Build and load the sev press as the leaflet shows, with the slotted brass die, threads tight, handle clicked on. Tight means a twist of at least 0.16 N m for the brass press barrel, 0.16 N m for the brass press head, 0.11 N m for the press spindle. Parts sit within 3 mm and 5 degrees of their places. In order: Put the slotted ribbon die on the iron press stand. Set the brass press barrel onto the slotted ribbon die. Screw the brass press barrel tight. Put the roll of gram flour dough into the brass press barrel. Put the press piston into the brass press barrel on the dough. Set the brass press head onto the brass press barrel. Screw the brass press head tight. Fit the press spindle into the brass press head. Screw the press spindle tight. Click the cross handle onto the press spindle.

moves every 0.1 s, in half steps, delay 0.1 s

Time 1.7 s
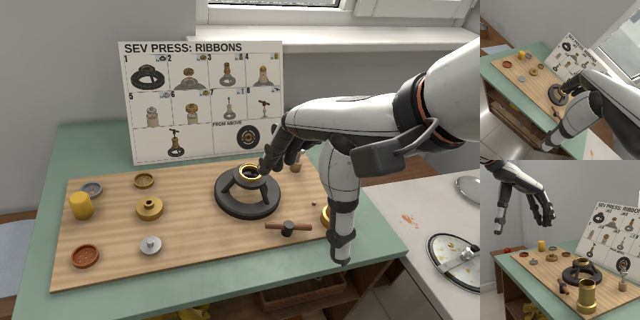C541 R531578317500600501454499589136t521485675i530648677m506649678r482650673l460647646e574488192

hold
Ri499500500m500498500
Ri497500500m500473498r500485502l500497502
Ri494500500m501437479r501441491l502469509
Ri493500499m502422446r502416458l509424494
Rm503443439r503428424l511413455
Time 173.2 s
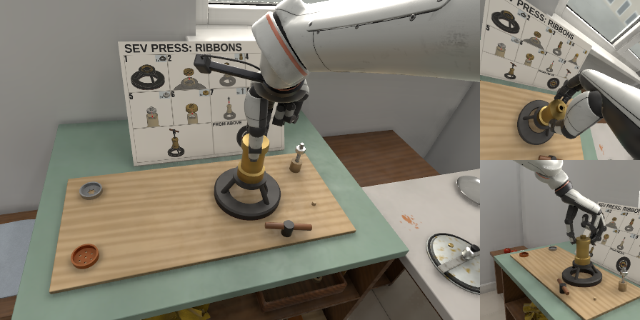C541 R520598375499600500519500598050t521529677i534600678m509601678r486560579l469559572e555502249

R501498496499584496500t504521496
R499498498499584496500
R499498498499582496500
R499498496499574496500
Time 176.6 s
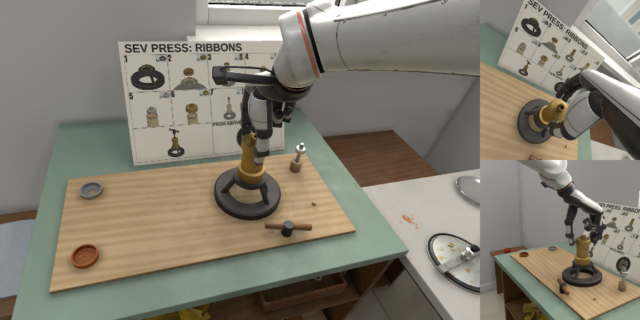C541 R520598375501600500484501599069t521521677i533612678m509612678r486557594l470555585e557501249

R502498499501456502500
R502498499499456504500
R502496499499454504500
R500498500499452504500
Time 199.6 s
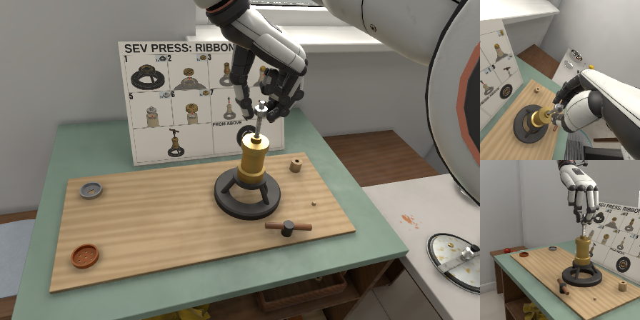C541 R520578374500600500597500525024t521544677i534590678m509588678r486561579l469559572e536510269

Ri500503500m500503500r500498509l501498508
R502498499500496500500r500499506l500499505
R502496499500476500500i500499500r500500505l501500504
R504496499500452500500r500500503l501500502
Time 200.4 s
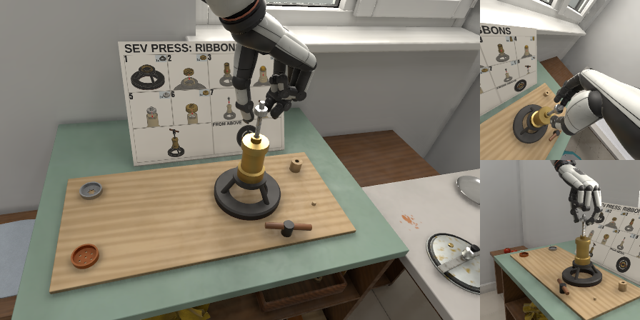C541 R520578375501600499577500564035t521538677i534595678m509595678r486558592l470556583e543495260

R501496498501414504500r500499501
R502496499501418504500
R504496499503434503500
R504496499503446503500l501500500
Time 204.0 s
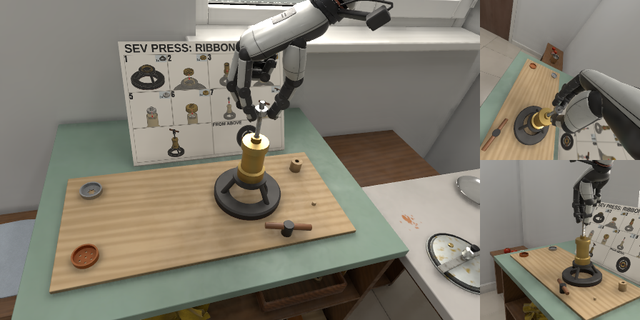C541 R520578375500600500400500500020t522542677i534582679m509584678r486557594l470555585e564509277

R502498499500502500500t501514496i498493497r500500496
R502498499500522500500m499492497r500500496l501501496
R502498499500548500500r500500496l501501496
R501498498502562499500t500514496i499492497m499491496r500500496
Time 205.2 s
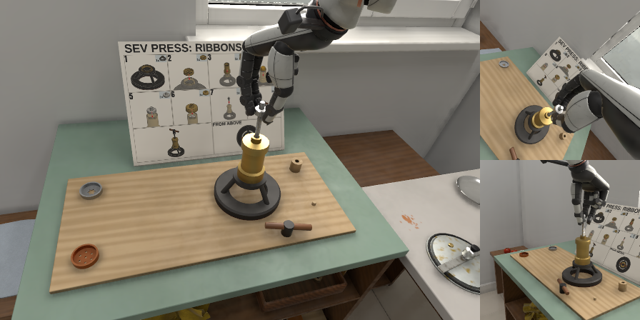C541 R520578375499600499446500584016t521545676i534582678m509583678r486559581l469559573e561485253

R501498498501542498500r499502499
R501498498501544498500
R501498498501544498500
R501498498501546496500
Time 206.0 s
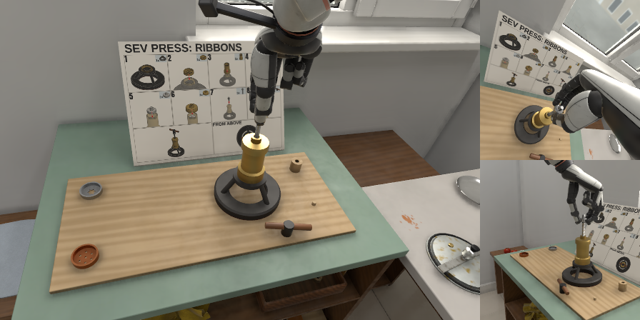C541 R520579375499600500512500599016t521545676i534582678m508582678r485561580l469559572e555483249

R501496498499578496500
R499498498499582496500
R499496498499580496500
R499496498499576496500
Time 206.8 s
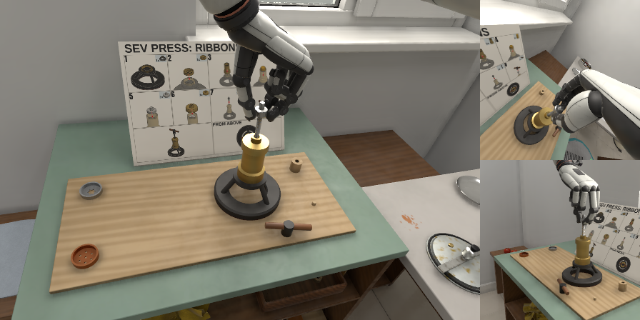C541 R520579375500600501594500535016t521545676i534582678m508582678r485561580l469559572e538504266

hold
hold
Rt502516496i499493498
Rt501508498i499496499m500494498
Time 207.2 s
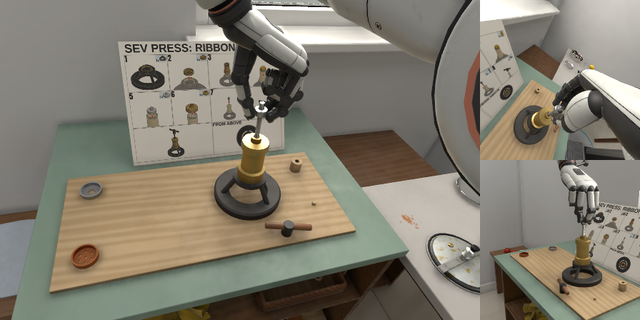C541 R520579375500600500597500525016t521545676i534582678m508583678r485561580l469559572e537509269

Rt499500500i499500500m500499500
Rt500499500i500501500m500501500
Rt500498500i500501500m500501500
Rt500498499i500501499m500502499
Rt500497500i500502499m500502499
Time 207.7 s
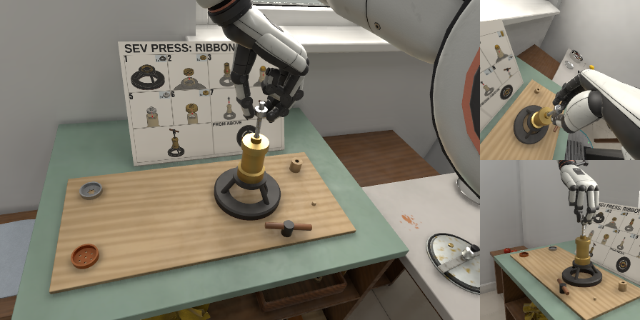C541 R520578375500600500597500525020t521544677i534585678m508585679r485561580l469559572e537509269

Rt500493500i500510499m500511498r500500504l501498504
Rt501495501i500512500m500512499r500499506l500498505
Rt501498500i500508500m501508499r501495507l501498508
Ri500502500m501501500r500497507l501499506
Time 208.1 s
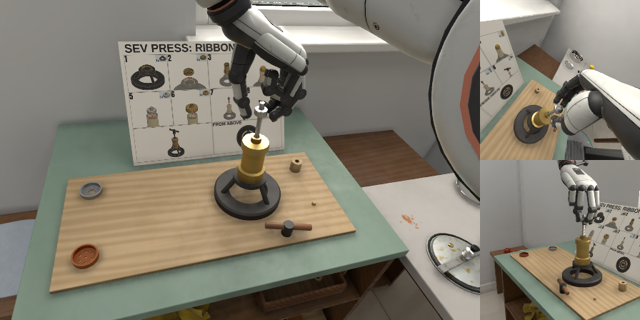C541 R520578375500600500597500525034t521538676i534593677m508594677r486560583l469557575e537509269

R504500499500486500500r500501505l500500504
R504498499500460500500r500501505l500500502
R503496497500442500500r500500503l500500502
R501496498500434500500r500499502
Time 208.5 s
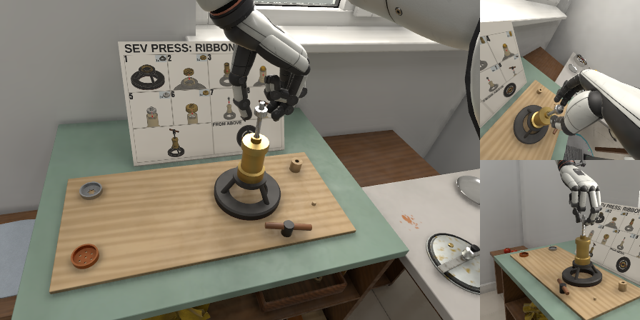C541 R520579375500600499592500538036t521538676i534595677m509595677r486559590l469557582e538504266

R501498498502426501500r500499502l501500502
R501496498503420503500l501499501
R501496498501416504500l501499501
R501496498501414504500
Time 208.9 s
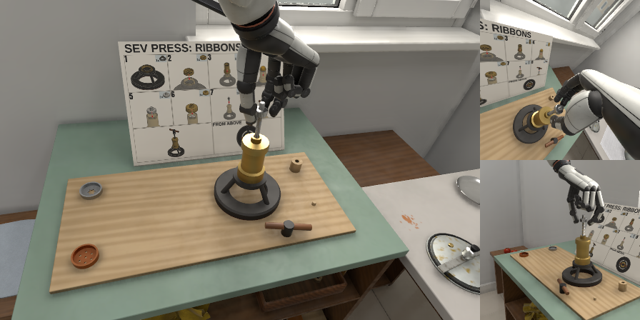C541 R520579375501600499559500581035t521538676i534595677m509595677r486557594l470556584e547489255

R504496499503426503500
R504494499503444503500
R501496498501450504500
R502496499501452504500
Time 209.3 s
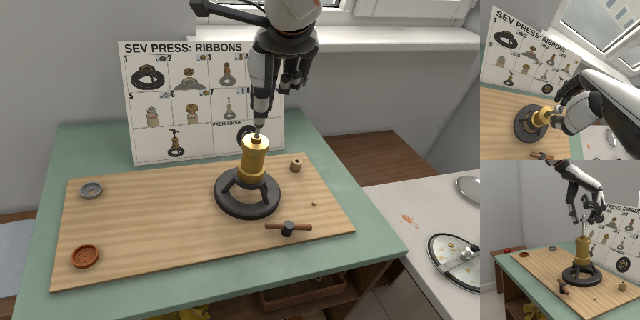C541 R520579375501600499513501599035t521538676i534595677m509595677r486557594l470555584e555483249

R504498499501454504500
R504498499501456504500
R504498499501456504500
R502496499501456504500
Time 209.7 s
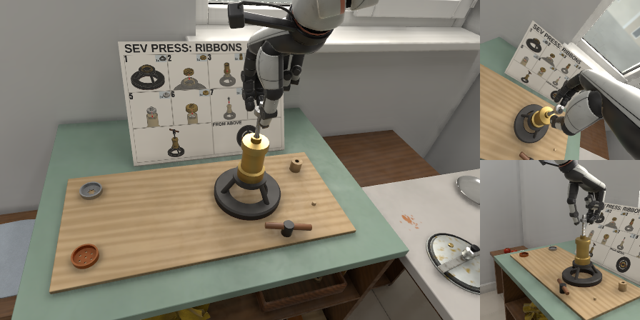C541 R520579375501600500477501597035t521538676i534595677m509595677r486557594l470555584e559483249

R502498499499456502500
R502498499499452502500
R502498499499450504500
R502498499499450504500
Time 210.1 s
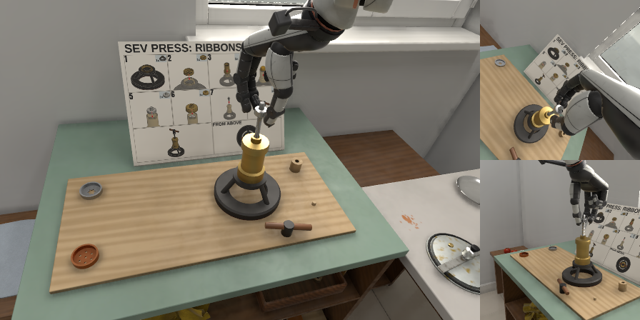C541 R520579375502600500446501584035t521538676i534595677m509595677r486557594l470555584e561485254

R502498499499442502500
R502498499499432502500
R502498499499428502500
R501500498497430503500
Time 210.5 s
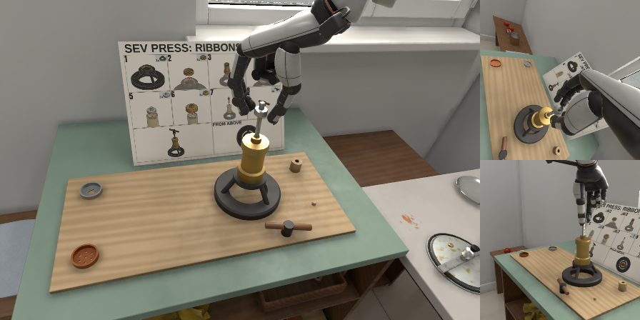C541 R520578375501600501413501548035t521538676i534595677m509595677r486557594l470555584e563492263

R501500498497434503500
R501500498497448503500
R501500498496474501500
hold
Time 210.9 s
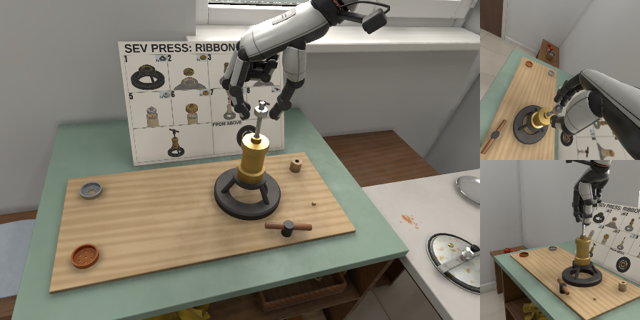C541 R520579375500600501400500503035t521538676i534595677m509595677r486557594l470555584e564507276

R501498496498500501500
hold
hold
Rt500504500i500497500m500496500
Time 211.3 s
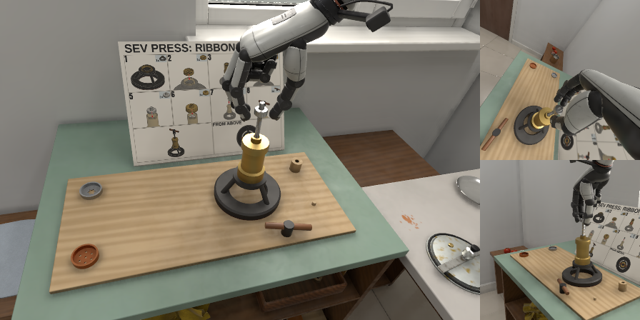C541 R520579375500600500400500500035t521538676i534595677m509595677r486557594l470555584e564509277

hold
Rm500496500
Rt500503500i500497500m500496500
Rt500503500m500496500
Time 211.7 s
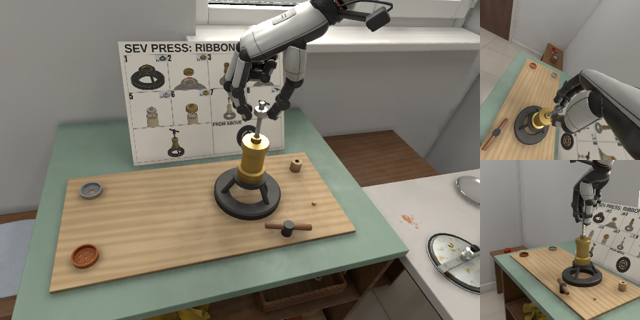C541 R520579375500600500400500500028t521542676i534592677m509591677r486557594l470555584e564509277

Ri500497500m500496500
Rt500498500i500497500m500496500
Ri500497500m500496500
Ri500497500m500496500
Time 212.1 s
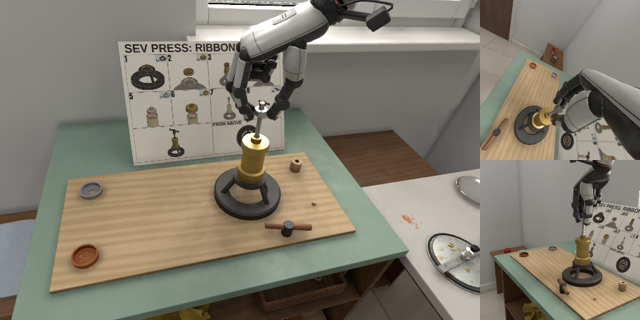C541 R520579375500600500400500500023t522543676i534589677m509587677r486557594l470555584e564509277

Ri500497500m500496500
Ri500497500m500501500
Ri500497500
Ri500497500
Ri500497500
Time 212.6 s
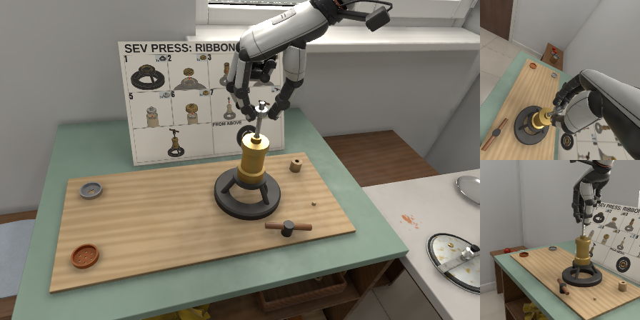C541 R520579375500600500400500500022t521541676i534584678m509585678r486557594l470555584e564509277

Ri500499500
Rt500507499i499499499m500497499r500500499
Rt501514497i498496498m499494498r500500496l500501497
Rt501516496i498494498m499493497l501501496
R499498498500512500500t501511497i499495499m499495498r500500496
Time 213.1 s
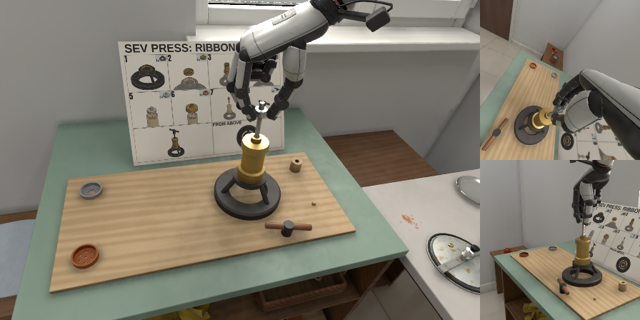C541 R520579375500600500400500500018t521545676i533583677m509584677r486557592l470556582e564509277

R500498500500538500500i499494498m500495498r500500496l501501496
R499498498502558499500t501511497i499493498m500495498r500500496
R501498498502566499500t501513497r500501496l500501497
R501498498502572499500t501515496i499493498m500494498r500501496l500501497
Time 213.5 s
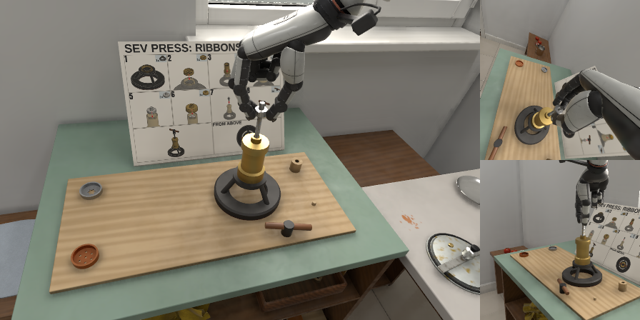C541 R520579375500600499405500530017t521545676i533583677m509583677r486557587l470557578e564500271

R501498498504572499500t502517495i499492497m500493497r500501496l500501497
R499498498504564499500r499501496l500501497
R499498498503556497500r499501497l500501497
R501498498503552497500i498493498r499502498
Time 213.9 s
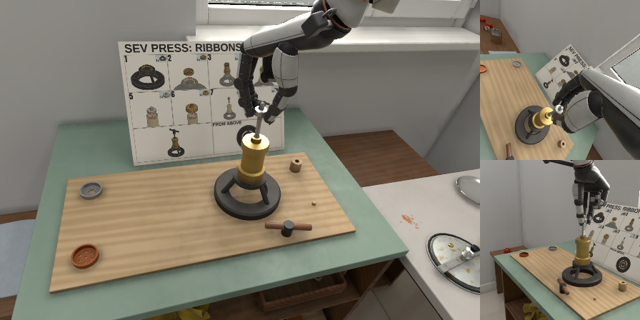C541 R520579375499600499432500573016t520545676i534582677m509583677r486558582l469559574e563488258

R501498498501548498500
R501498498501546498500r500502499
R499498498501544498500
R501498498501544498500i498492497r500502499
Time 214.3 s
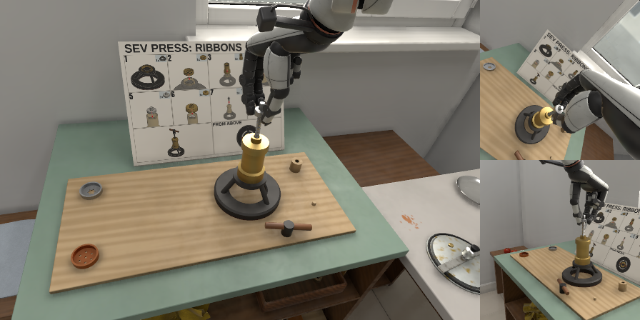C541 R520579375499600499462500593016t520546676i534583678m509583677r486560580l469559573e561484251

R501498498501542496500
R499498498501542496500
R501498498501546496500
R501498498501548496500
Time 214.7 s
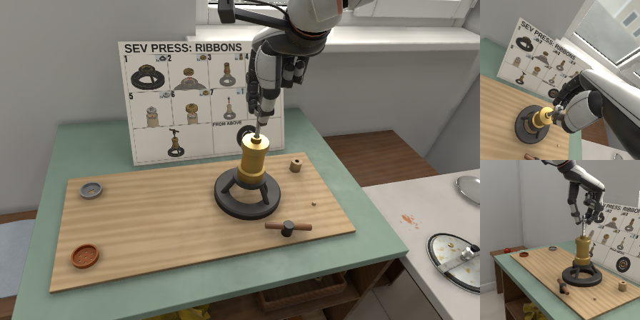C541 R520579375499600500494500600016t520546676i533583677m509583677r486561580l469559572e557482249

R502498499501548496500t504516495
R502498499499558496500
R501498498499572496500
R499498498501582496500
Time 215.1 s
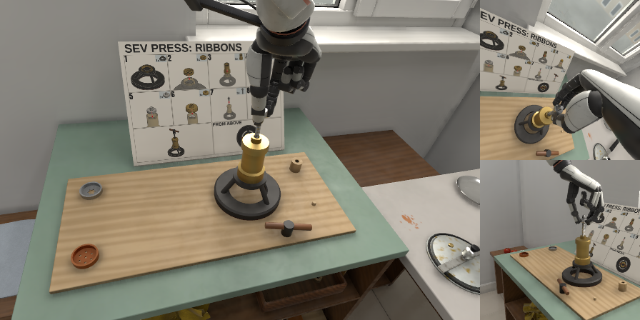C541 R520579375499600500535501594016t521546676i533583677m509583677r486561580l469559572e553484250

R499498498501582496500
R502496499499580496500
R502496499497574497500
R499496498498566499500
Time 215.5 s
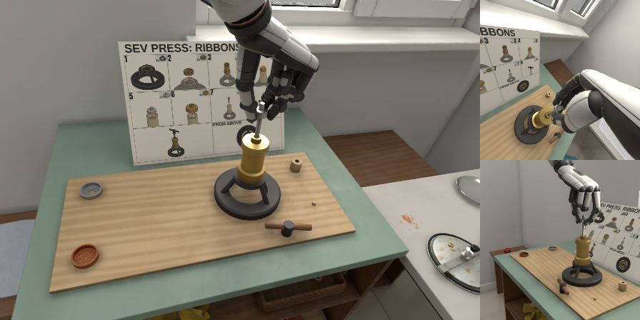C541 R520579375499600501582500557016t521546676i533583677m509583677r486561580l469559572e543494259

R499496498499558498500
R499498498498538499500
hold
hold
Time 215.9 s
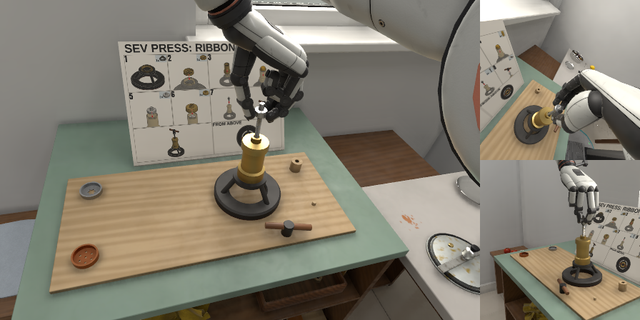C541 R520579375500600501597500526016t521546676i533583677m509584677r486561580l469559572e537508269

hold
R501496498500500500500t502509497i499494498m500495498
Rt501503499i500498499m500498499
Rt500499500i500501500m500501500
Rt500499500i500501500
Rt500498500i500502500m500502500
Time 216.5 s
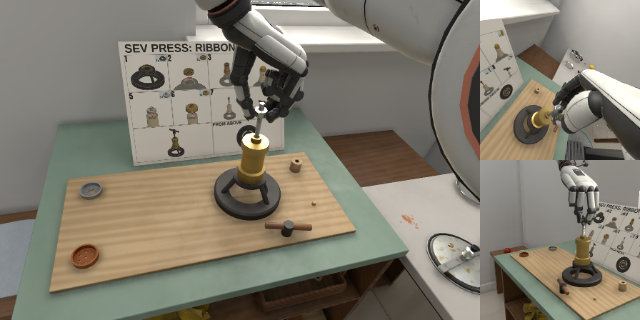C541 R520579375500600500597500525018t521545676i534584677m509585677r486561580l469559572e537509269

Rt500498500i500502500m500502500
Rt500495500i500508500m500508500r500499502l500499502
Ri500508500m500509500r500500505l500499504
Rm500507500r500499506l500498504
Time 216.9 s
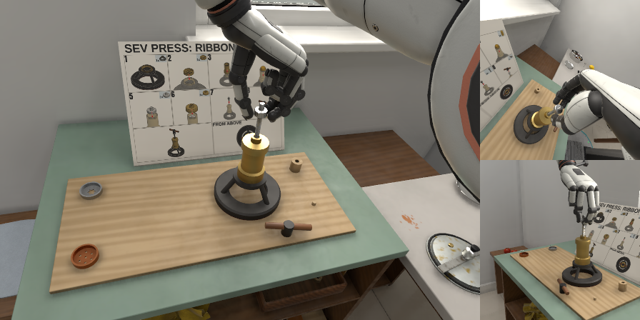C541 R520579375500600500597500525024t521542676i534588678m509588677r486561580l469559573e537509269

Rt501499501r500499504l501498508
R501500498500496500500r500495506
R502498499500474500500t500499501r500497506l501499506
R502496499500450500500r500499506
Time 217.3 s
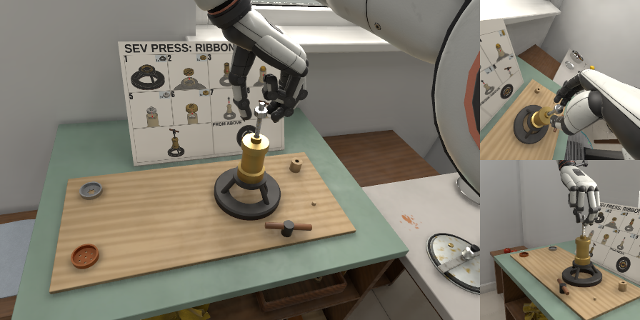C541 R520579375500600500596500529034t521539677i534594678m509595677r486557588l469556582e537509269

R503496497501436502500i500501500r500500503l501500502
R503498497501430502500r500500502l501500501
R501496498502424501500
R501496498502418501500
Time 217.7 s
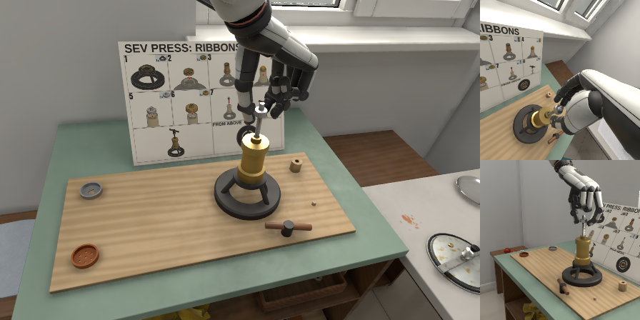C541 R520579375501600499575500566035t521538677i534595678m509595677r486557593l470556584e543494259

R503496497501412504500
R503496497501420504500
R504496499503438503500
R502496499501448504500
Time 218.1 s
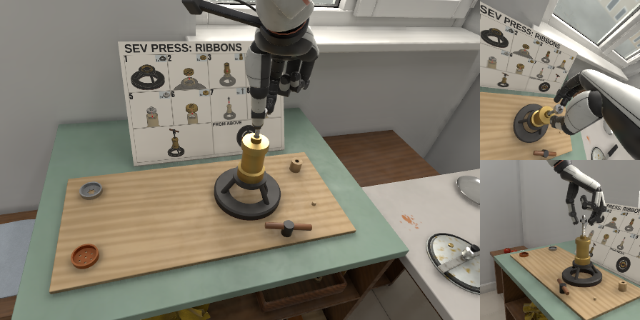C541 R520579375501600499518501598036t521538677i534595678m509595677r486557593l470556584e553484250

R502496499501452504500
R504496499501454504500
R503498497501456504500
R502498499501456504500
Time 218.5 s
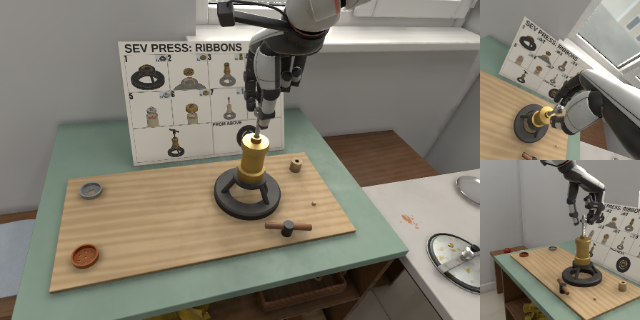C541 R520579375501600500482501598036t521538677i534595678m509595678r486557593l470556584e557483249

R502498499501458504500
R502496499499456502500
R502496499499454502500
R502498499499452504500
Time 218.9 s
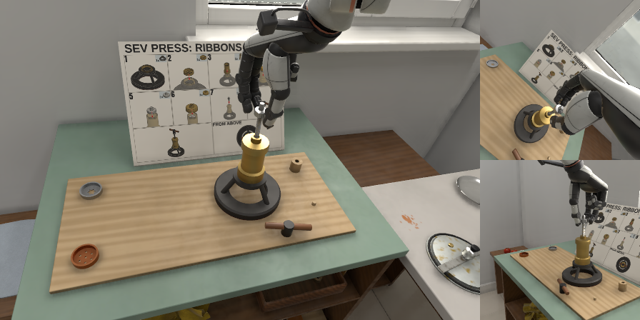C541 R520579375502600500450501587036t521538677i534595678m509595677r486557593l470556584e560484251

R502500499499450504500
R502498499499446504500
R501498498499436502500
R501498498499430502500
